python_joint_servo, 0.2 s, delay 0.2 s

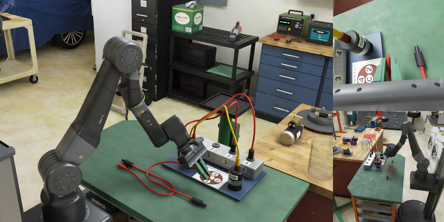R joints 20 40 110 -82 31 -30, 499 -294 87, 17 -60 -78, -97 3 -24, 9. Torso joints 521. Base. Camera -503 -879 904, 71 56 -43, 63 -78 2
arm.servo_j([0.357, 0.690, 1.921, -1.428, 0.536, -0.530])
arm.gripper.move(0.009)
torso.move(0.521)
base.move(0.000, 0.000, 0.000)

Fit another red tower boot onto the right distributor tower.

arm.servo_j([0.324, 0.639, 1.798, -0.845, 0.539, -0.832])
arm.gripper.move(0.000)
